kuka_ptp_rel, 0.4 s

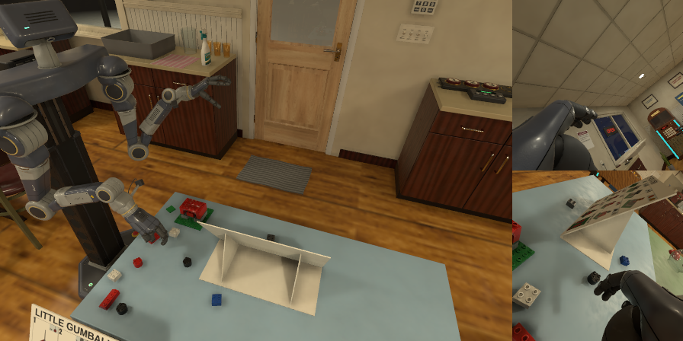R joints -9 -7 -3 114 -9 -71 14, 415 -149 96, 0 1 -100, 100 -3 0, 74, tips 15 2 124, 24 91 125, 6 92 125, -10 40 66, -21 39 60. L joints 24 6 17 130 43 -39 -31, 467 390 448, 89 24 -37, -36 -9 -93, 96, tips 15 12 123, 21 -106 124, 4 -106 125, -13 -107 122, -28 -104 102. Torso joints 590. Base. Camera 982 -681 955, -25 75 -61, 94 33 3

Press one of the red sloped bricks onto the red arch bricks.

R: PTP_REL {A1 3.29, A2 -1.89, A3 0.32, A4 -0.57, A5 -13.32, A6 -4.02, A7 23.23}
R: GRIP(74.5)
